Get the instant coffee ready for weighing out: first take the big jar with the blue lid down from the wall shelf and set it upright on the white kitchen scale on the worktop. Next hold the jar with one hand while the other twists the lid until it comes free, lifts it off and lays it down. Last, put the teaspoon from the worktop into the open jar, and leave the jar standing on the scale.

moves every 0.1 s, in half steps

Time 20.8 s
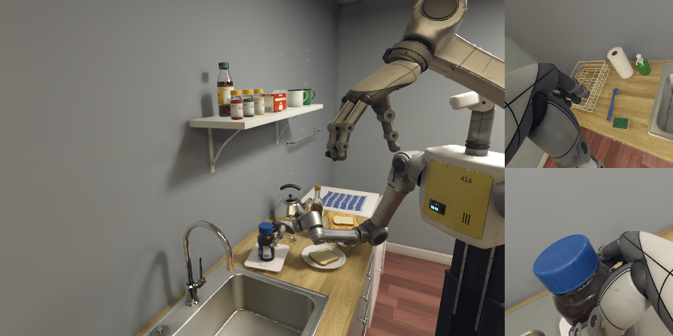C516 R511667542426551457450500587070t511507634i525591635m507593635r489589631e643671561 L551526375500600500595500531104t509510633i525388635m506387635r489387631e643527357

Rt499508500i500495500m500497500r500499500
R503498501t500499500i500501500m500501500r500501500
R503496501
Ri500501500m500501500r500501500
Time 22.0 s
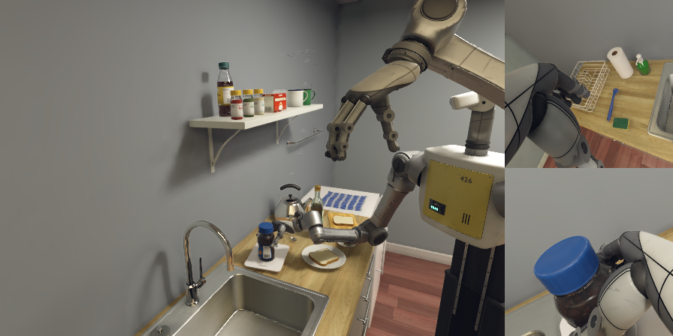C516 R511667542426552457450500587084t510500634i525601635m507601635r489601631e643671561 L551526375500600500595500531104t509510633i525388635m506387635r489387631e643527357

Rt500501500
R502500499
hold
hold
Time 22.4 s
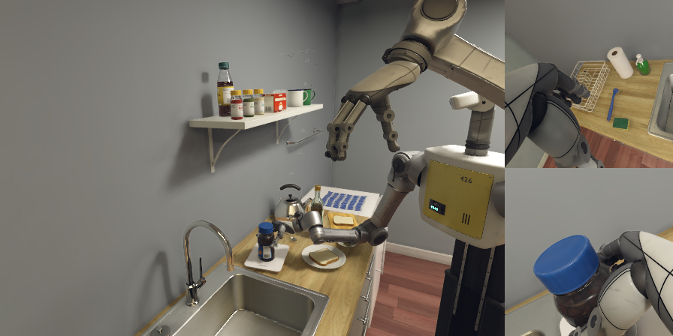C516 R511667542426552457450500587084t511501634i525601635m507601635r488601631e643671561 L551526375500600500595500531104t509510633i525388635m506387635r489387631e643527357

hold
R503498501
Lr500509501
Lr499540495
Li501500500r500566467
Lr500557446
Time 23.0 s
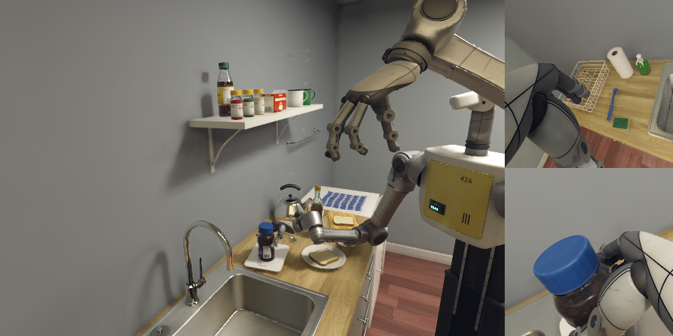C516 R511667542426552457450500587084t511501634i525601635m507601635r488601631e643671561 L551526375500600500595500531104t509510633i525388635m506387635r487442615e643527357

Lr502530450
hold
Lr501502491
Lr500499495
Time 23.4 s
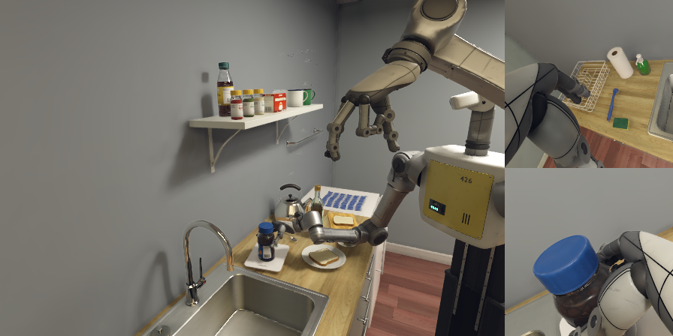C516 R511667542426552457450500587084t511501634i525601635m507601635r488601631e643671561 L551526375500600500595500531104t509510633i526388635m506387635r489458575e643527357

Rt501504500i500497500m500497500r500496500 L504510513500504500500t501495501i500504501m500503500r500499496
Rt501506500i500495500m500495500r500495500 L502530535500514500500t501493501i500506501m500505500
Rr500495500 L503548556500524500500
Rt500501500i500495500m500495500r500495500 L503562570500528500500t501496500i500504500m500505500
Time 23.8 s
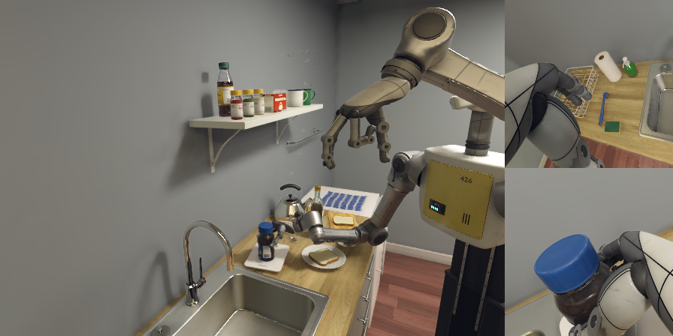C516 R511667542426552457450500587075t511505634i525596635m507597635r488596631e643671561 L551533383500600500598500519094t510503634i526394636m506392635r489457571e642531355

Ri500495500m500495500r500495500 L503568577500530500500t501497500i500503500m500505500
Ri500495500m499500500r500495500 L501570579502532499500i500503500m500505500e489532491
Ri501500500r500495500 L501570579502534499500t500494501r500500499e486534494
Rt501514500i500495500m500497499 L503568579503534501500t500500499i500499500r500500499
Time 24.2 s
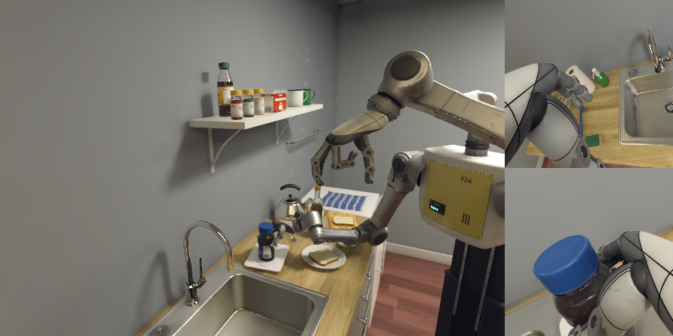C516 R511667543426552457450500587075t511504634i525593635m506596635r488591631e643671561 L551549400500600499600500495085t510499634i526397636m506397635r489457571e641538352

R502484499t502527498i499489499m500492499 L503568579503532501500t500499500m500501500r500501500
R504460499t502536496i499482499m500490499r500495500 L503570579502532499500t500494500i500503500m500505500r500500499
R519444492t502533496m500490499 L501570579502534499500t500501500i500502499m501500500r500500501
R547448481500496500500t502533495i499480498m500487498e512498511 L503568579502534499500m500499500
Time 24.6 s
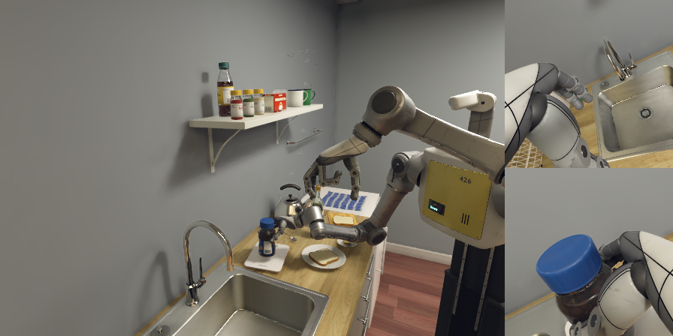C516 R514660541426552457450500587069t512508634i525592635m506595635r488591631e641671561 L550564417500600500596500471082t511497634i526399636m507399635r489457571e635547352

R570470470500492500500t502533495r501494499e539504511 L505566578500532500500m500497500r500500501
R586492461500492500500t502533495e563510501 L508566579501532502500i500499500
R592504451500492500500t502533495e572514488 L506566580503532501500
R589506443500492500500t502534495m500488499e571512478 L502564581502532499500
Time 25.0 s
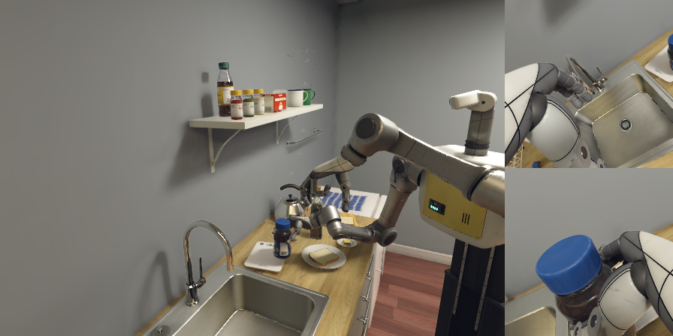C516 R531659532428552453445500584069t512508634i525592635m506594635r489590631e654673561 L551579435500600500586500449087t510500634i526397635m507397635r489457572e628555356

R580502433500494500500t502534495e560512465 L500562582502530499500
R570494422t502534495e539508471 L501558584502530499500
R560488417t502534495e514504485 L503556585500530500500
R552484417t502534495e492502496 L504552587501528502500
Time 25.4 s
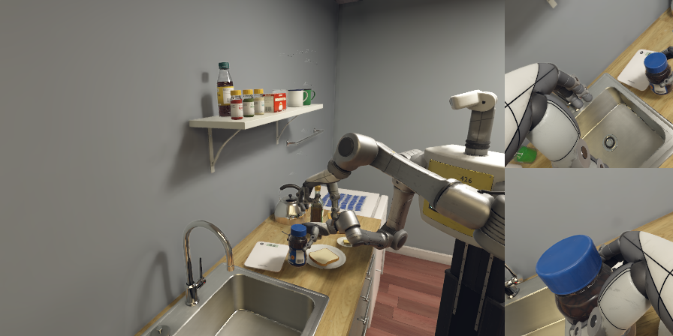C516 R545658516429552453444500583069t512508634i525592635m506594635r489590631e664674556 L551591453501600500572499431087t510500634i526397635m507397635r489457572e619562364

R540484427t502534495e480502496 L503550591503528501500
R530486442498500501500t502534495e475500501 L503548591503528501500
R518490465t501534495e477498507 L502546594500526500500
R510494484t501534495e485498507 L502542596500526500500
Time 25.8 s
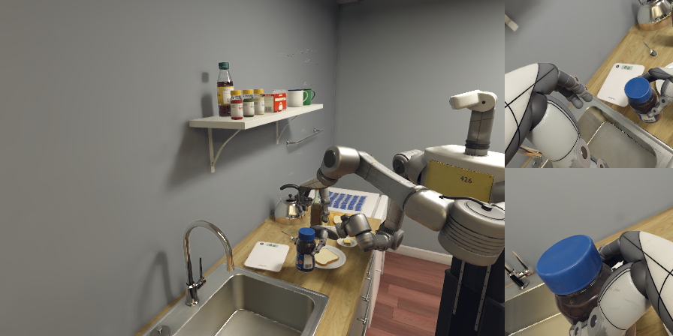C516 R550656506428551453445500583069t512508634i525591635m506594635r489590631e660674555 L550602473501600500557499418087t510500634i526397635m507397635r489457572e610569377

Rt501534495e490500503 L503540597501526502500
Rt501534495 L504540595501526502500
Rt501534495 L503536591501526502500
Rt501534495 L503536589503524501500
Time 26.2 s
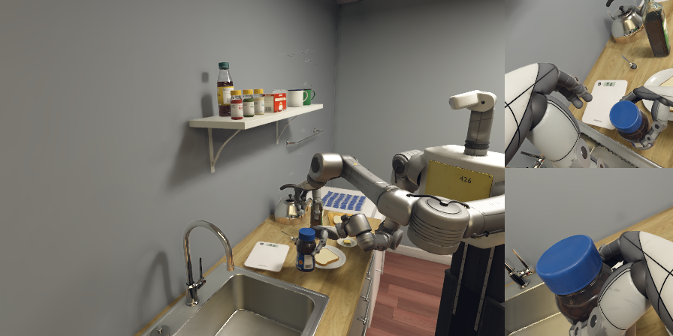C516 R550656506429551452444500583069t512508634i525591635m506594635r489591631e660674556 L550611494500600499539499408087t510500634i526397635m507397635r489457572e603574393

Rt501534495 L503532579503522501500
Rt501534495 L504524561501518502500
R504496499t501534495 L505514536501510502500
Rt501534495 L506504513
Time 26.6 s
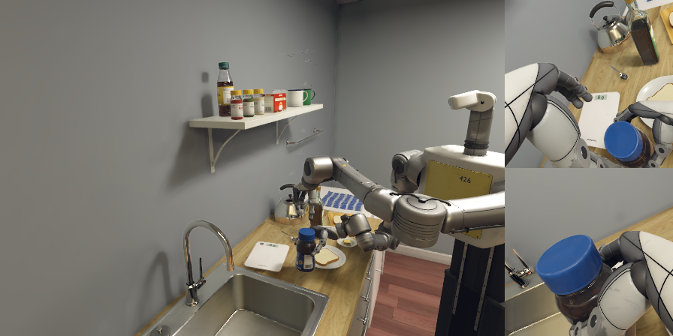C516 R550656506429551452444500583069t512508634i525592635m506594635r489591631e660674556 L550616506500600500529500404087t510500634i526397635m507397635r489457572e600577406

Rt501534495
Rt501534495 L503498497
Rt501534495
Rt501534495
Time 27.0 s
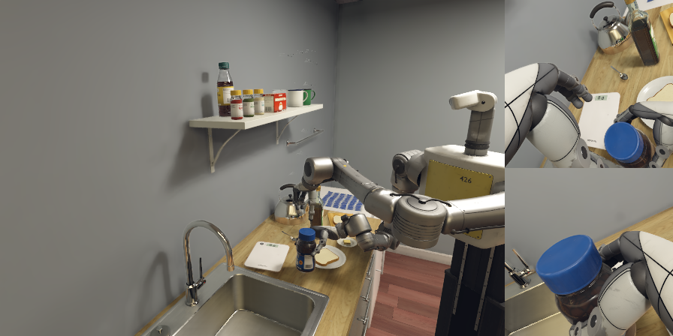C516 R550656506429551452444500583069t512508634i525591635m506594635r489591631e660674556 L550616506500600500529500404087t510500634i526397635m507397635r489457572e600578406

Rt501534495 L504496499
Rt501534495 L508494498
Rt501534495
Rt501534495
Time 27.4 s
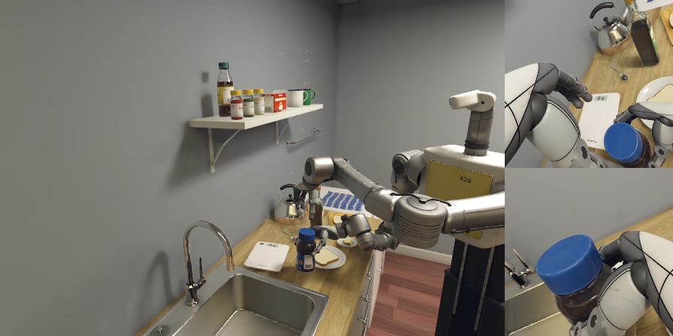C516 R550656506429551452444500583069t512508634i525591635m506594635r489591631e660674556 L551616506500600500529500404087t510500634i526397635m507397635r489457572e600578406

Rt501534495
Rt501534495
Rt501534495 L504502499t500499500i500503500m500502500
Rt500534495 L506524500i500501500m500501500e500510500
Rt500534495 L511550503t500492501i500505501m500504500r500500499
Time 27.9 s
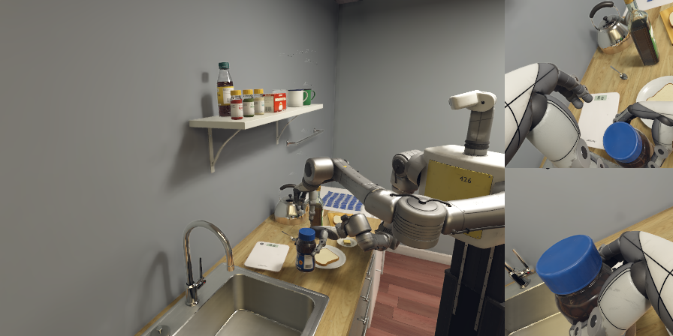C516 R550656506429551452444500583069t512508634i525591635m506594635r489591631e660675556 L551618506500600500529500404085t510499634i526399635m507398635r489457572e600578405

Rt500534495 L511564503t500499500i500502500m500501500r500499500
Rt500534495 L511568503i500501500r500499500
Rt500534495 L509560501t500492500i500504500m500505500r500500499
Rt500534495 L506550500t500501500i500501500m500502500r500501500
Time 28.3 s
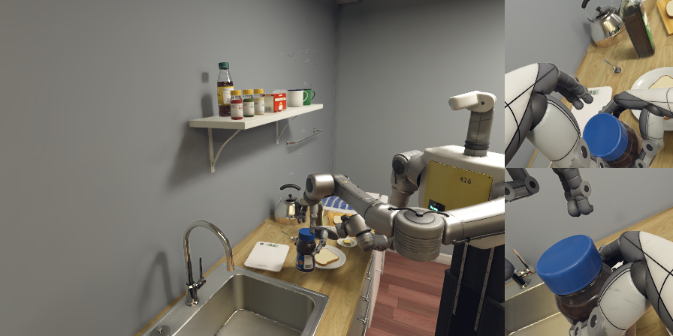C516 R550656506429551452444500583069t512508634i525591635m506594635r489591631e659675556 L552632507500600500530500404079t511497634i526401635m507401635r489456571e601587405

Rt500534495 L506542500t500499500i500502500
Rt500534495 L504532499t500503499i500499500r500500501
Rt500534495 L503518497i500499500
Rt500534495
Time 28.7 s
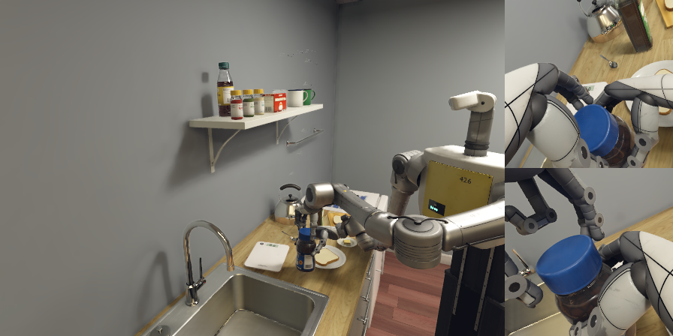C516 R550656506429551452444500583069t512508634i525591635m506594635r489591631e659675556 L552639507500600500529500404077t511495634i526403636m507402635r489457571e601592405

Rt500534495 Lt500501500
Rt500534495
Rt500534495
Rt500534495r501494500
Rt500534495
R503496497t500534495
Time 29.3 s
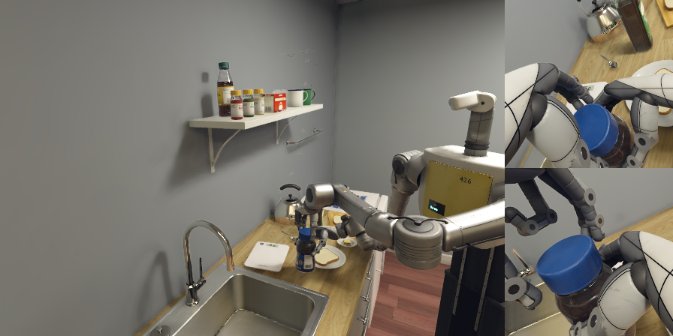C516 R550656506429551452444500583069t512508634i525592635m506594636r489591631e659675556 L552640507500600500529500404078t511496634i526402636m507402635r489456572e601592405

Rt500534495m500488498
Rt500534495
Rt500534495
Rt500534495
Rt500534495 Lt501496500i500503500m500503500
Rt500534495 L502498499t501492500i500506500m500507500
Rt500534495 L502498499500498500500t502490500i500509500m500510500
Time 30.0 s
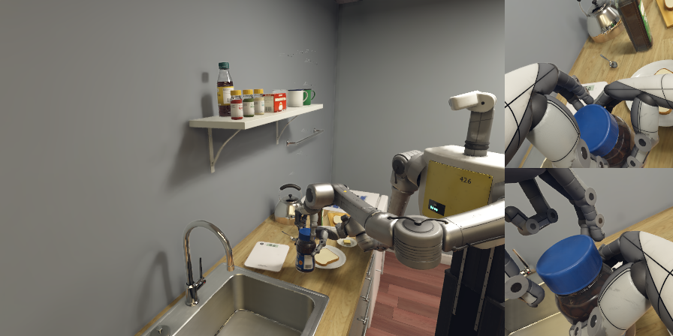C516 R550656506429551452444500583069t512508634i525591635m506594635r489591631e659675556 L552640507500600500529500404072t511493634i526405636m506405635r489456572e601592405

Rt499534495 L504498499500496500500t502489500i500511500m500511500
Rt499534495 Lt502490500i500511500m500510500
Rt499534495 L504498499500498500500t500492500i500501500m500502499r500500499
Rt499534495 L504498499500496500500t501480498i499505499m500507498r500500497
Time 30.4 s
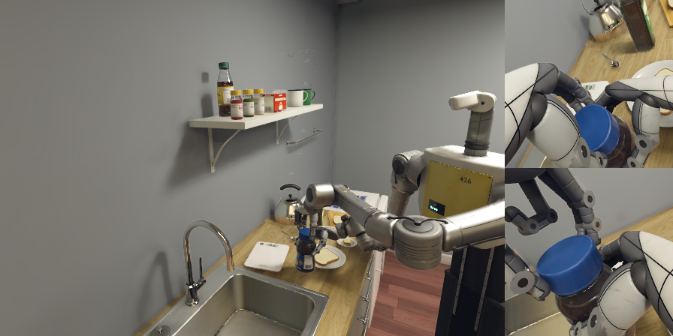C516 R550656505429551452444500583069t512508634i525591635m506594635r489590631e659675556 L552640507500600500531500405060t512489634i526413636m507412636r489456571e601592406

Rt499534495 Lt502468494i498510498m500512496
Rt499534495 L504498499500498500500t502468494i498512499m500514497r500500497
Rt499534495 L504498499500496500500t503467493i498516498m500517496r500500497
Rt499534495 L504498499501492502500t502467493r500500497
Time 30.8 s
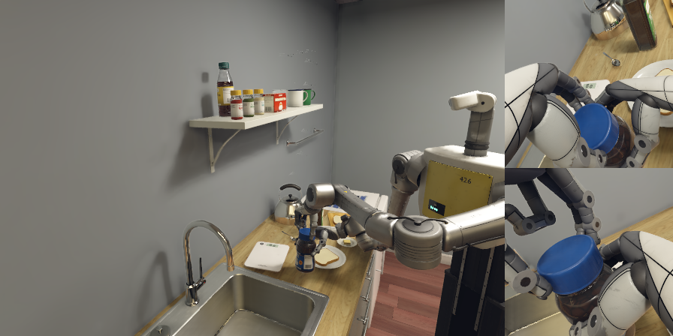C516 R550657506429551452444500583069t512508634i525591635m506594635r489591631e659675556 L552640507500600500534500406058t513486634i526412635m507412635r489456568e601592405

Rt499534495 L504498499503488501500t502467493r500500497
Rt499534495 L504496499502484499500t502467493r500499497
Rt499534495 L504496499500476500500t503467493r500499497
Rt499534495 L504498501501466502500t503467493r500499497
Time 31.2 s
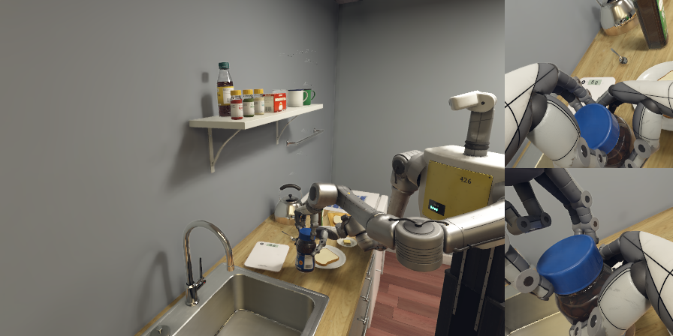C516 R550656505429551451443500582069t512508634i525591635m507594635r489591632e659675556 L552640507500600500544500410058t513486634i527413635m507412635r489456564e602593405

Rt499534495 L504498501501458502500t503466493r500499497
Rt499534495 L502498499500452500500t503466493
Rt499534495 L502498499500450500500t503466493r500499498
Rt499534495 L504498499501450502500t503466493r500499499e500510515
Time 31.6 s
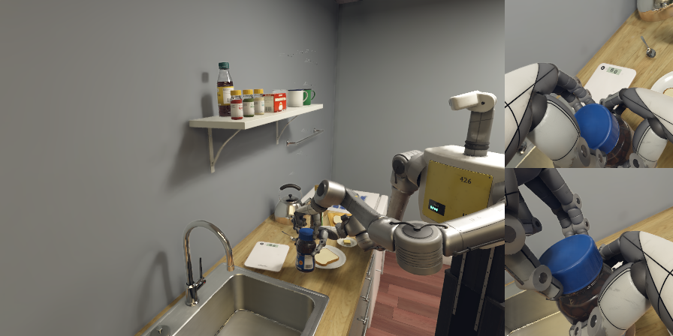C516 R550656506429551451443501582069t512508634i525591635m506594635r489591632e659675556 L552640507500600500570500429058t513486634i526413635m507412635r489455561e602596406

Rt499534495 L504498501501450502500t503466493
Rt499534495 L504498501500452500500t503466493
Rt499534495 L504498499500452500500t503466493
Rt499534495 L503498501498452501500t503466493
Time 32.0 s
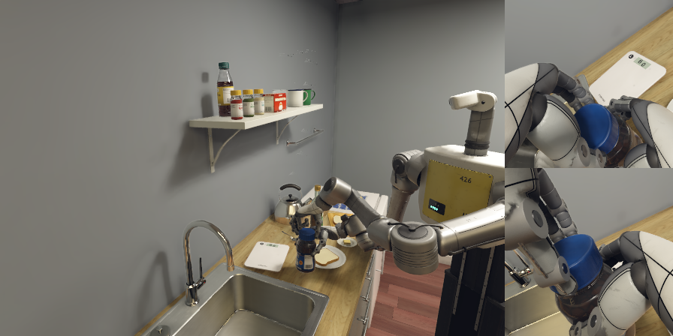C516 R550656506429551452444501583069t512508634i525591635m506594635r489591632e660674556 L552639507500600501591501458058t513486634i526413635m507412635r489454560e602599410

Rt499534495 L503498501498452501500t503466493
Rt499534495 L504498501498452501500t503466493
R506494498503500501500t499533495 L504498499500452500500t503466493
Rt499534495 L504496499499452498500t503466493e498500547
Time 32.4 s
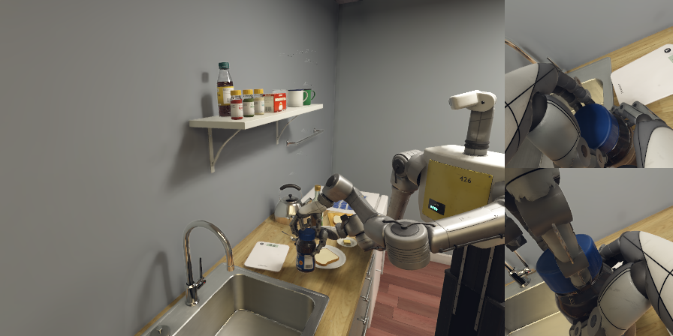C516 R550656506429552452444501583069t512508634i525592635m506594635r489591632e660674556 L552639507499600501600501492058t513486634i526413635m507412635r489454560e602601418

Rt499534495 L504498499497452499500t503466493e496490549
Rt499534495 L504498501498454501500t503466493e493472546
Rt499533495 L504498501498454501500t503466493e491456545
Rt499534495 L504498501499456498500t503466493e492450540
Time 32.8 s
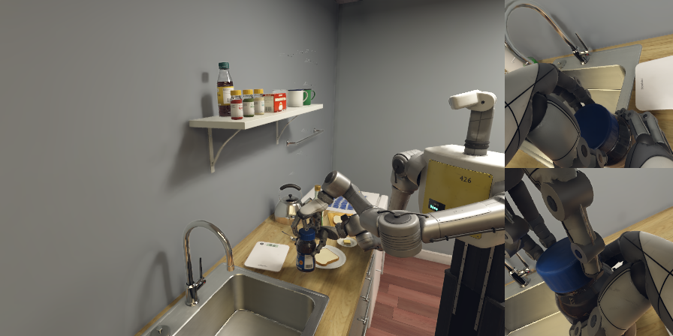C516 R550656506429552452444501583069t512508634i525592635m506594635r489590632e660674556 L552639507499600500597501526058t513486634i526413635m507412635r489454560e601596427

Rt499533495 L504498499499464498500t503466493e494454533
Rt499533495 L504498499499476498500t503466493
Rt499534495 Lt503466493
Rt499534495 L504498499t503466493
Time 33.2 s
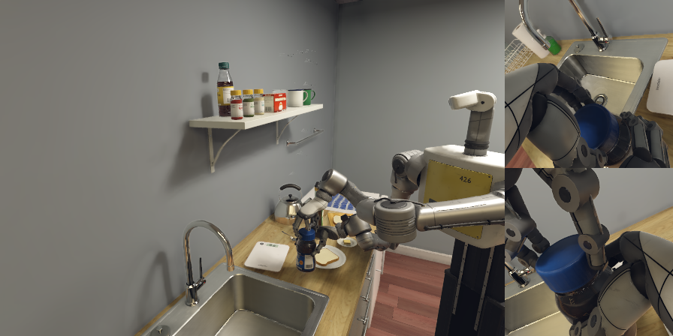C516 R550656506429552452444501583069t512508634i525592635m506594635r489591631e660674556 L552639507499600500590500544058t513486634i526413635m507412635r489454560e600590431

Rt498534495 Lt503466493
Rt498533495 L504498499500500500500t502466493
R504496499t498533495m501488498 Lt502466493
Rt498533495 Lt502466493
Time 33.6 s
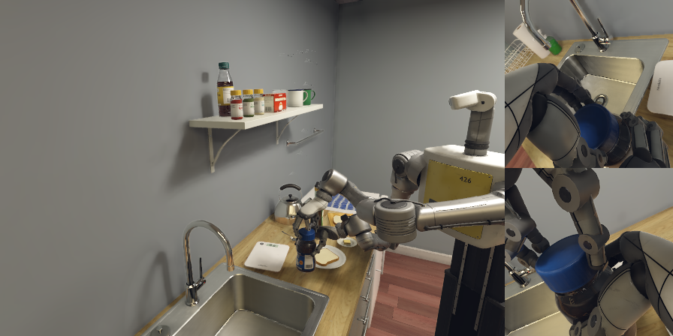C516 R550656506429552452444501583069t512508634i525592635m507594635r489591631e659674556 L552639507499600500590501544058t513486634i526413635m507412635r489454560e600590431

Rt498534495 Lt501483498i499508500m500508499e499490503
Rt498534495 Lt500501500i500501500m500501500e497480503
Rt498534495 L504498501499502498500i500499500m500499500
Rt498534495 L504498501499504498500e498480501
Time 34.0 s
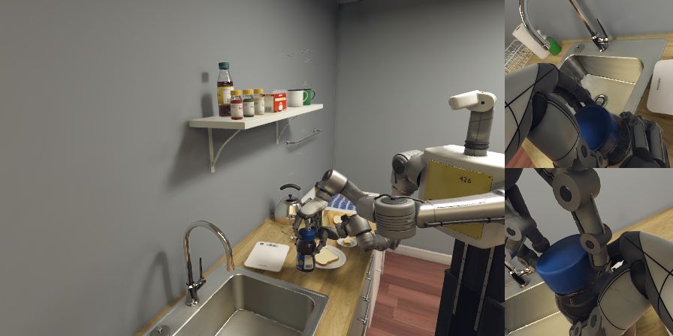C516 R550656506429552452444500583069t512508634i525591635m507594635r489591632e659675556 L552639507500600500590500543061t512489634i526412635m506411635r489454560e600588431

Rt498534495 Lt500499500i500499500m500499500e497474499
Rt498534495 L503496497500502500500t500500499i500499500m500499500
Rt498534495 L504498499500504500500t499504500i500495500m500495500e498484501
Rt498534495 L502496499500506500500t499508499i500492500m500491500r500502505e499476496
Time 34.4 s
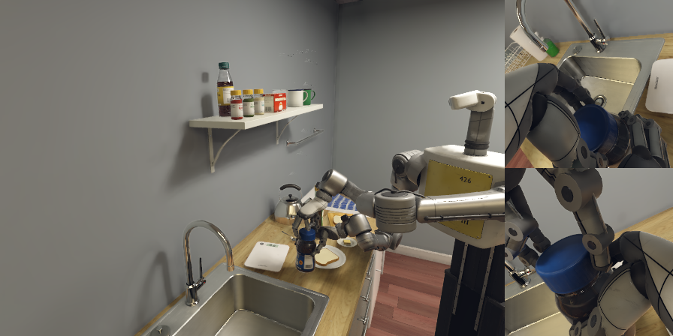C516 R550656506429552452444500583069t512508634i525591635m507594635r489591632e660674556 L552639507500600500591501540067t512491634i526409635m506408635r489454560e599583431

Rt498534495 L504496499500516500500t499506500i500494500m500493500r500501506e498476486
Rt498534495 L505498496500530500500t500502500m500497500r500500507
Rt498534495 L503496497500546500500m500501500r500501506
Rt498534495 L503498497502560499500r500501505
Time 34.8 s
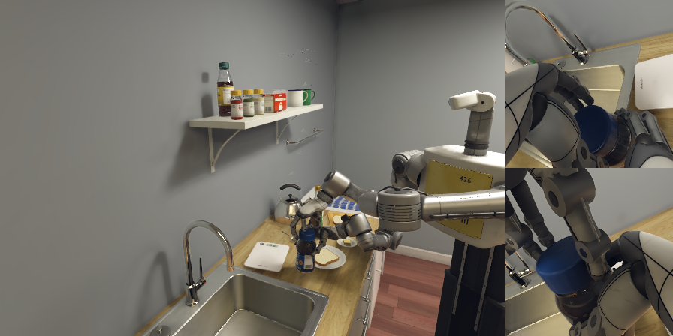C516 R550656506429552452444500583069t512508634i525591635m507594635r489591632e660675556 L552639507500600499599500515075t511495634i526404635m506403635r489456569e598580425

Rt498534495 L503498497502570499500t500499500r500502503e501494435
Rt498534495 L505498496502572499500
Rt498534495 L506498498502572499500r500500501
Rt498534495 L506498498502572499500
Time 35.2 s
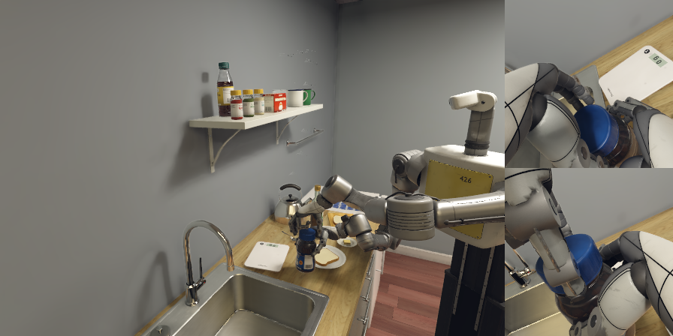C516 R550656506429552452444500583069t512508634i525591635m507594635r489591632e660674556 L552640507500600500593500463074t511494634i526404635m506404635r489457571e599578412

Rt498534495 L504496499500572500500
Rt498534495 L503498497502572499500
Rt498534495 L503498497502574499500
Rt498534495 L503496497502572499500
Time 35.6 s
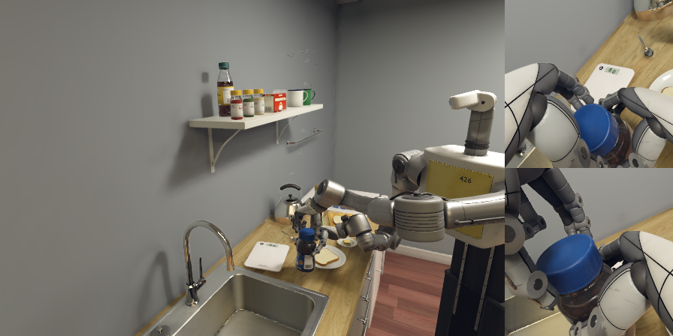C516 R550656506429552452444500583069t512508634i525591635m507594635r489591632e660674556 L552640507500600499560499420074t511494634i526404635m506404635r489456571e600575405

Rt498534495 L501496497502566499500
Rt498534495 L502496499502554499500
Rt498534495 L504496501503536501500
Rt498534495 L506496498502516499500
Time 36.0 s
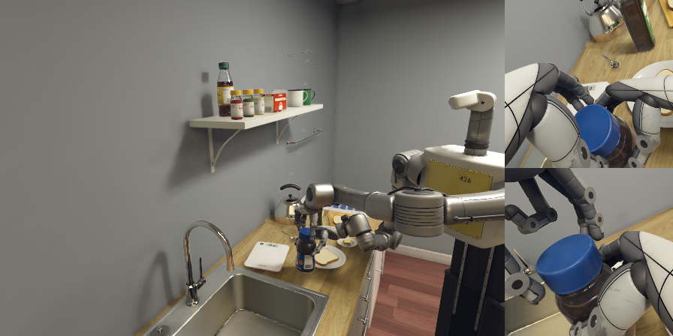C516 R550657506429552452444500583069t512508634i525591635m507594635r489591632e660674556 L552639507500600501530501404074t511494634i526404635m506404635r489456571e600573406

Rt498534495 L505498496500504500500
Rt498534495
Rt498534495m499488498
Rt498534495 Lt501496500i500504500m500503500
Rt498534495 L502498499500498500500t501495500i500505500m500505500
